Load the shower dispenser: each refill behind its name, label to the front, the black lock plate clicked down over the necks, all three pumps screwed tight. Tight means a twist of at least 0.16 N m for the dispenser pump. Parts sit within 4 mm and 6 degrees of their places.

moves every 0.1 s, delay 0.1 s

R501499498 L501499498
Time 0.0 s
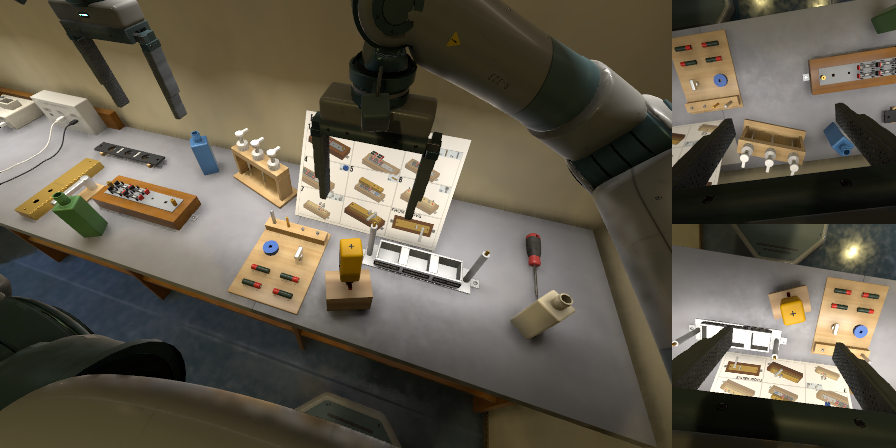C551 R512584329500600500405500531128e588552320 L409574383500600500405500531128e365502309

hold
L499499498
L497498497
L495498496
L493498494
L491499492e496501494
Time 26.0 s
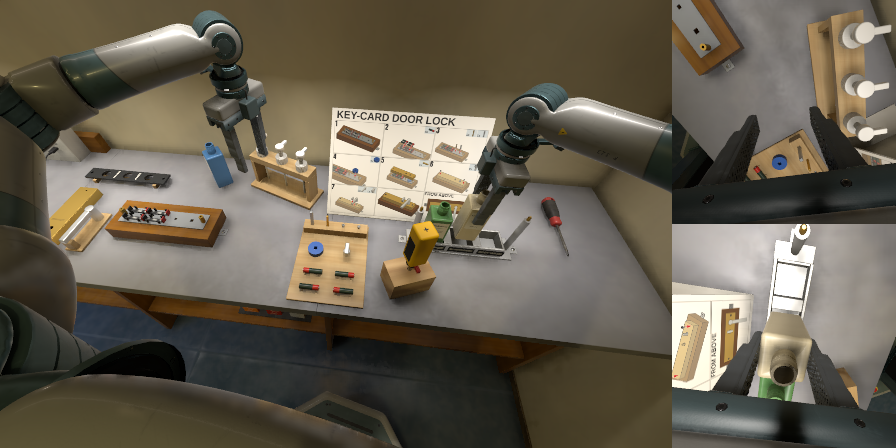C551 R585631364500600500488500401052e633558293 L448613392500600500550500586065e380554341

R500498498
hold
R501498497 L502498498
hold
hold
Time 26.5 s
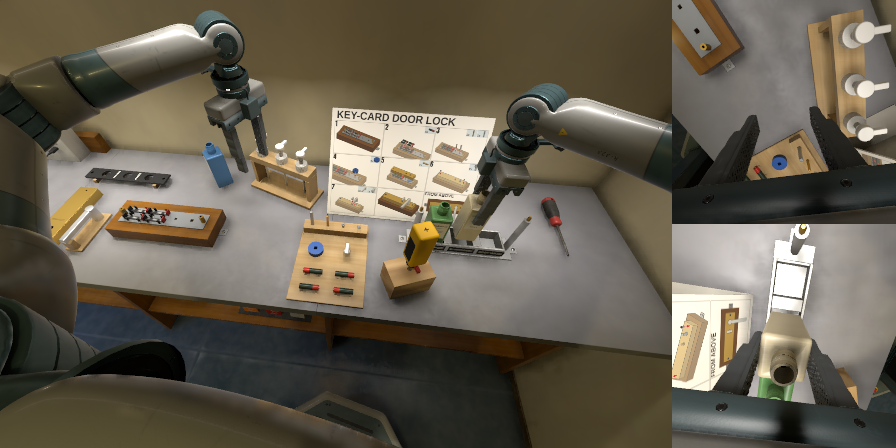C551 R585631364500600500488500401052e633558293 L449613392500600500550501586065e381554341

hold
hold
R500503499 L500499498
R500509498500501500500
R500513498
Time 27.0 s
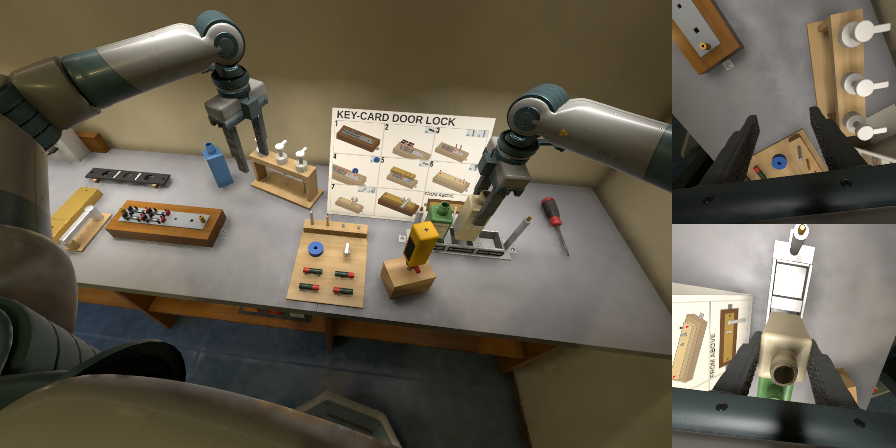C551 R585631364500600500488500401052e633559293 L449613392500600500550501586065e380554341

R500515498
R501516499
R501516499
R500517498
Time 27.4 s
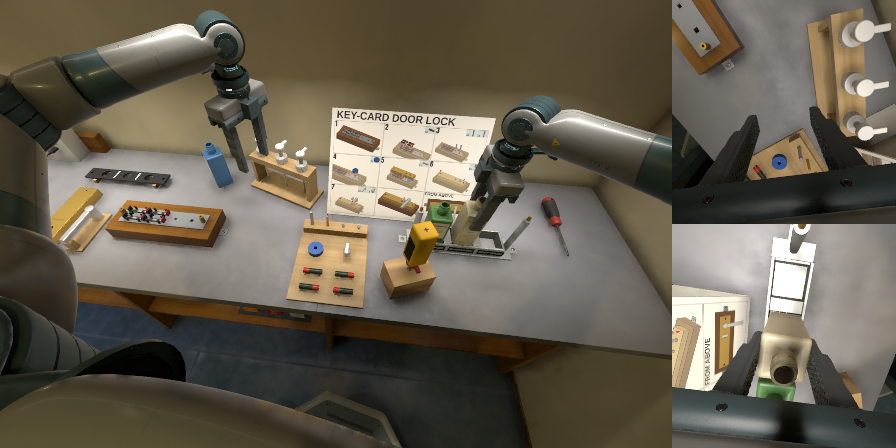C551 R585637364500600500487500401052e633562293 L449613392500600500550501586065e380554341

R500516499
R500511498
hold
hold
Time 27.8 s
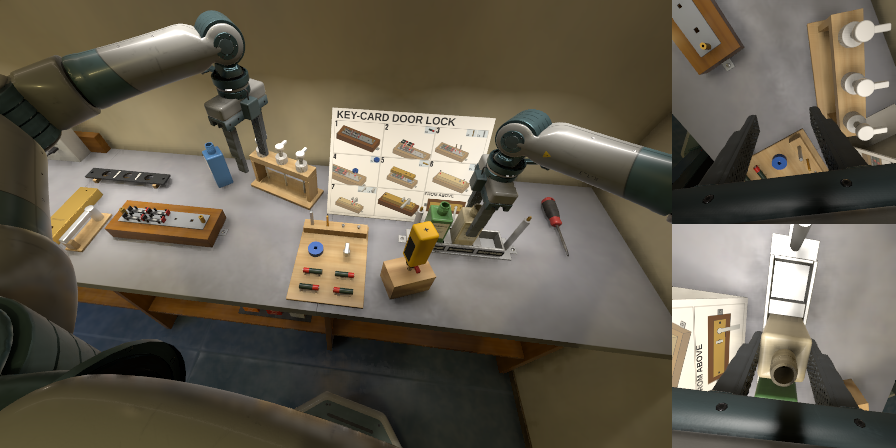C551 R585643363500600500487500401052e632565293 L449613391500600500550501586065e380554341

hold
R500499499500500500516
hold
hold
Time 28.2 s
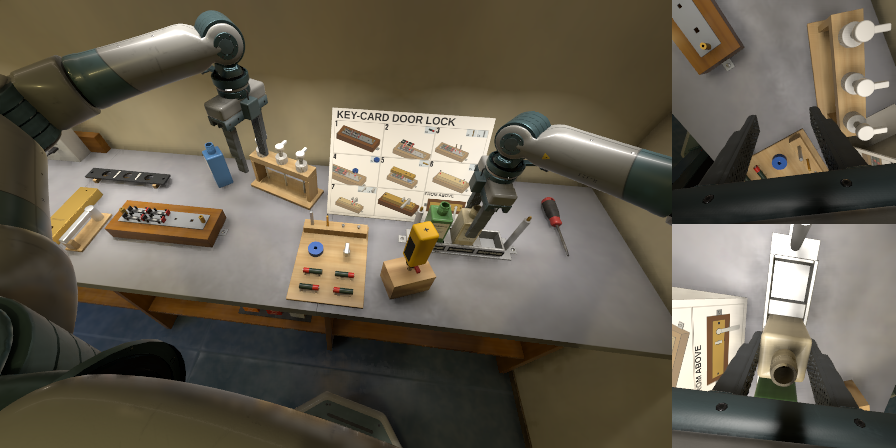C551 R585643364500600500487500401052e632565293 L449613392500600500550501586065e380554341

hold
R501498498
R501499498
hold
hold
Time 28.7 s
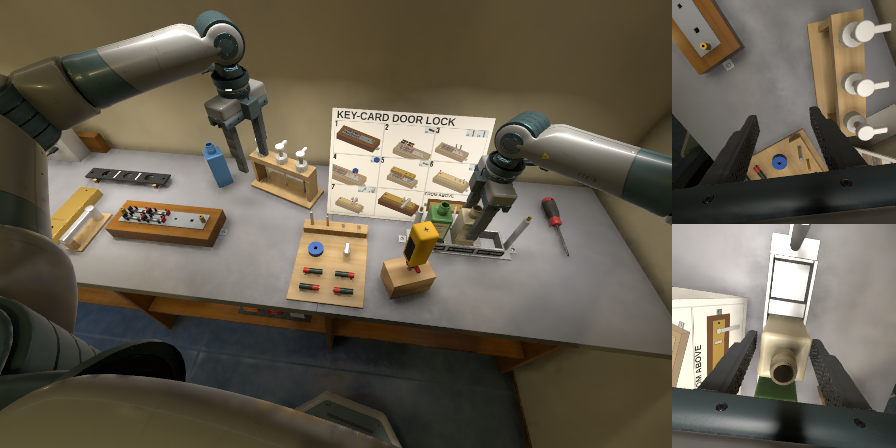C551 R585643364500600500487500401068e632565293 L449613392500600500550501586065e381554341

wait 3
R501499499
hold
hold
R500485499
R500469499
R500452499e502473501
R498444499500498500500
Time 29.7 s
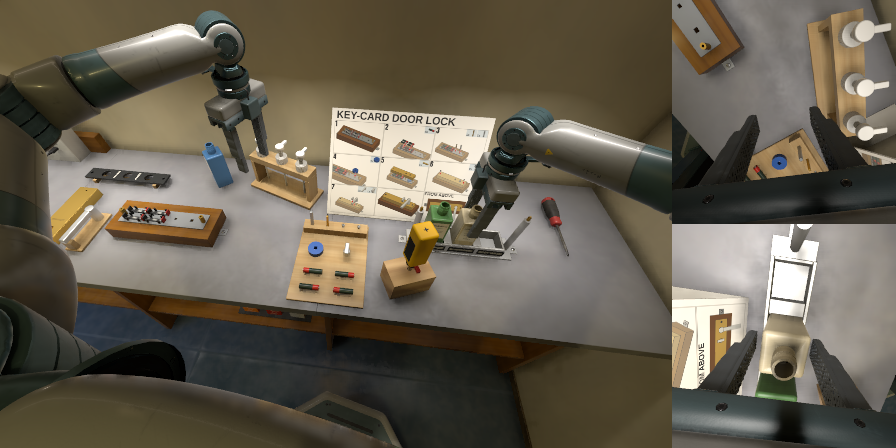C551 R585637364500600500487500401068e633560293 L449613392500600500550501586065e380554341

R489445499500489500500
R476452500500478500503
R462466500500466500500
R452479501500457500500
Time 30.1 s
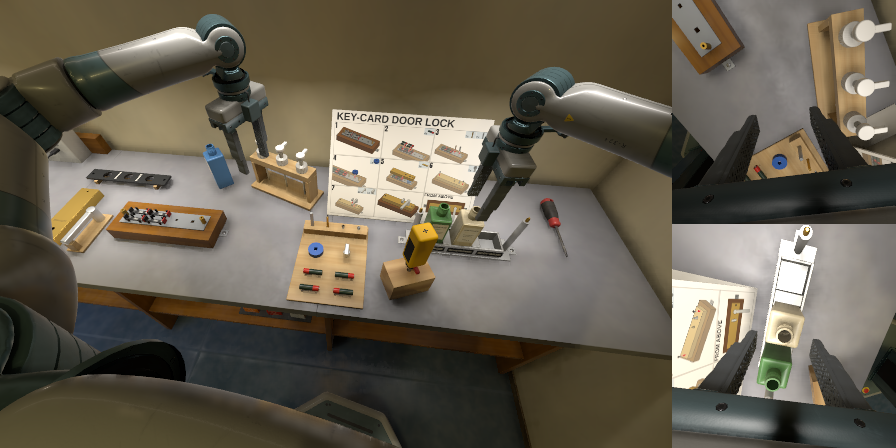C551 R580621364500600501503501400071e630552296 L449614392500600500550501587065e380555342

R446490501499452500500
R445493501500450500503
R445494501500449500500
R445494500500449500500
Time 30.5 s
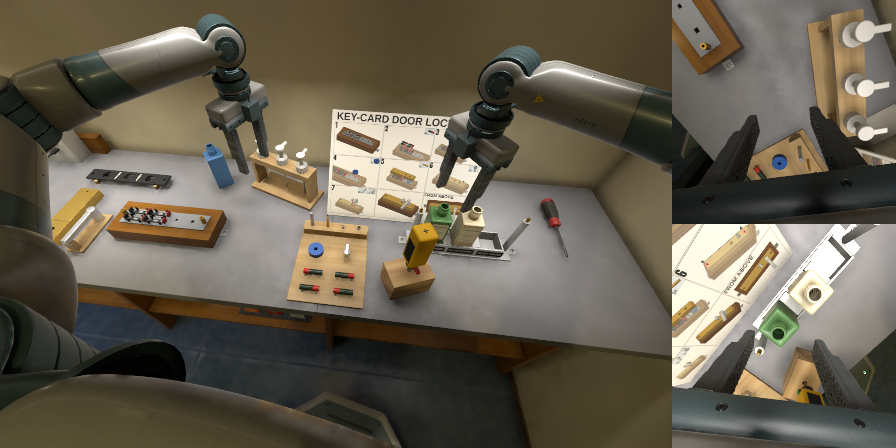C551 R562617365500600500556500417074e620551305 L449614392500600500550501587065e381555341

R444494500500449501500
R444495501500449501503
R444495501500450501500
R446495501501451501500
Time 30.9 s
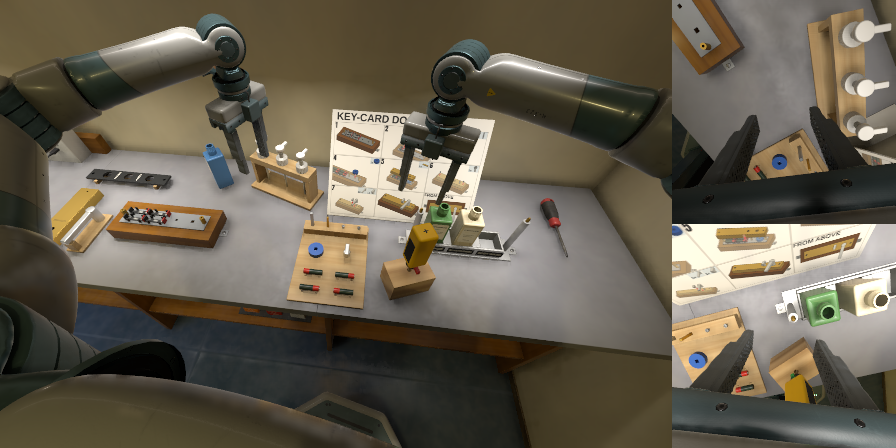C551 R543615366500600500593500464077e607550313 L449614392500600500550501586065e381555341

R452495500501457501500
R461495500501464500500
R476497499500477500500
R489498499
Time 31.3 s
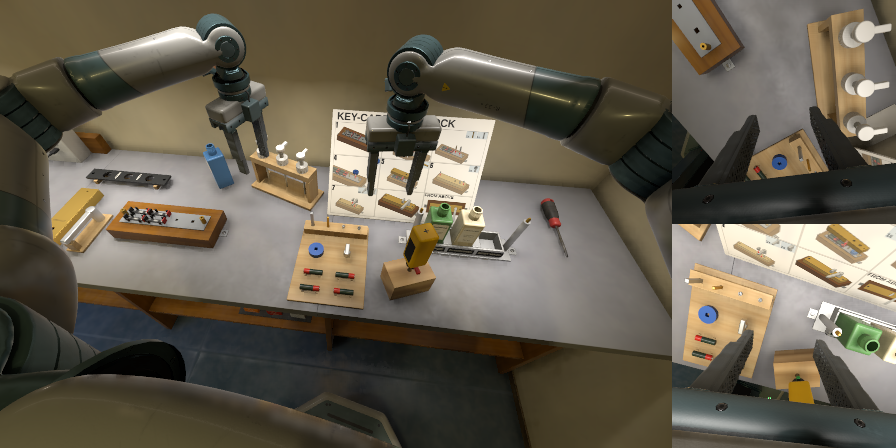C551 R527614366500600500599500512077e597549317 L449614391500600500550501586065e381555341

hold
hold
hold
hold
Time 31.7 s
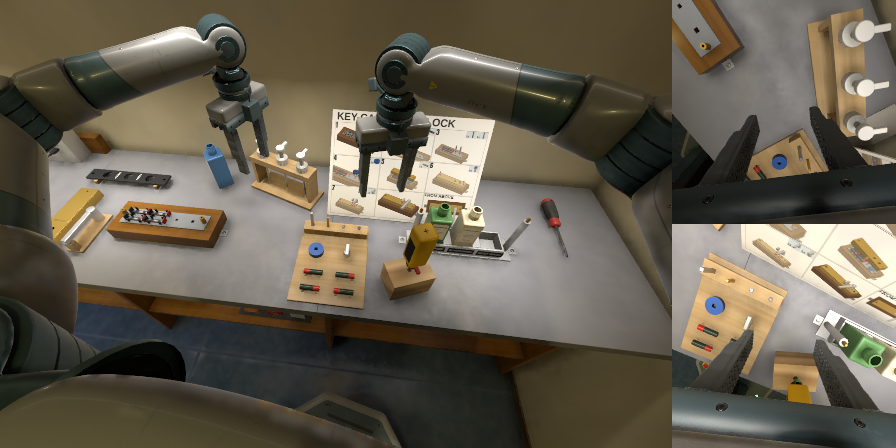C551 R526614366500600500598500518077e596549318 L449614391500600500550501586065e381555341

B501503503
B504511510
R499499499 B508522520
B512534530
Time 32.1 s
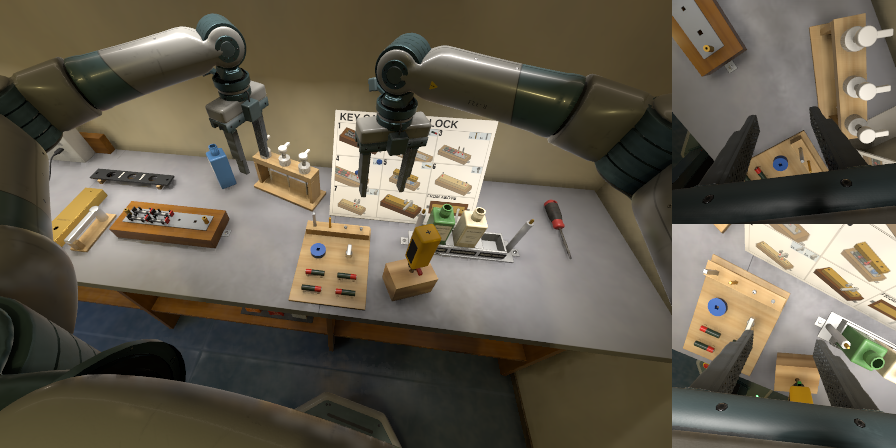C551 R525613367499600500598501518077e591549321 L448614392499600500550500586065e376555342

B515544539
B518551546
B519556551
B519559553
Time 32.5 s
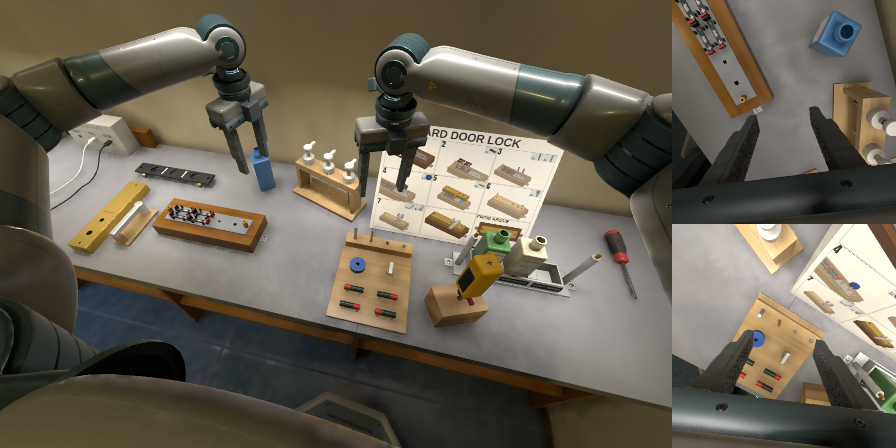C551 R525614366500600500598500518077e590549322 L449615392499600499550501587065e375555341

B519559553
B519557552
B517552548
B515545541
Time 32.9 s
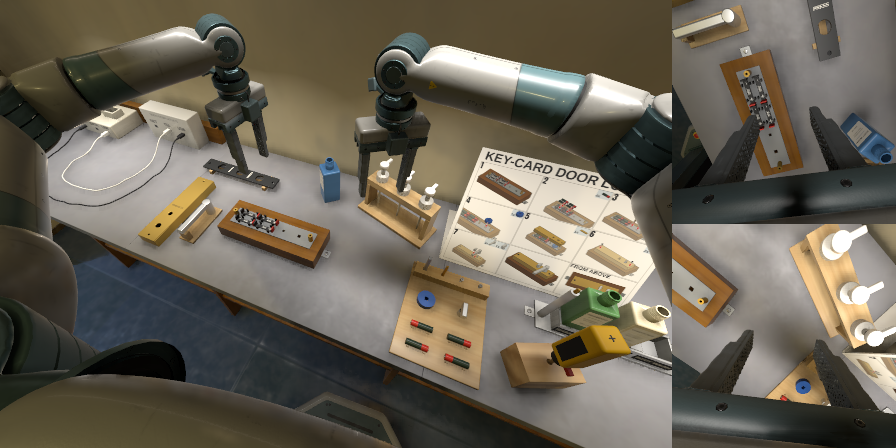C551 R525614366500600500598500518077e592549321 L449615391500600499550500587065e377555340

B513537533
R504498497501500501500 B510526524
B505514514
R503499497
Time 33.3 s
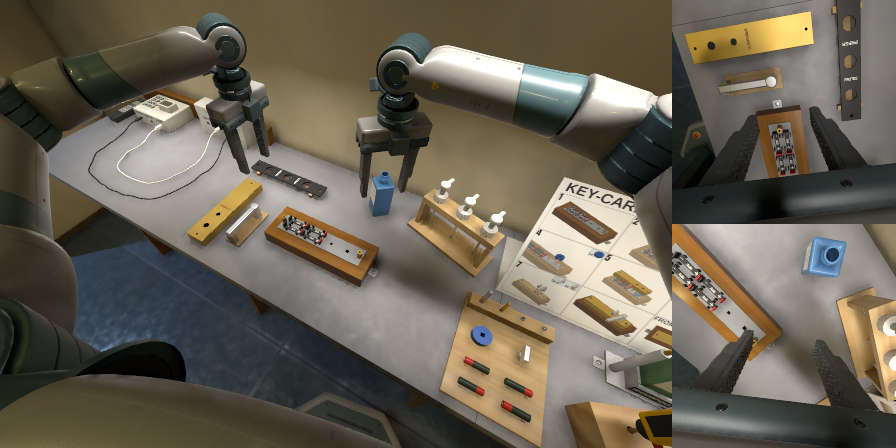C551 R527614365500600500598500518077e598549317 L450615391500600499550500586065e382554340

hold
hold
hold
hold
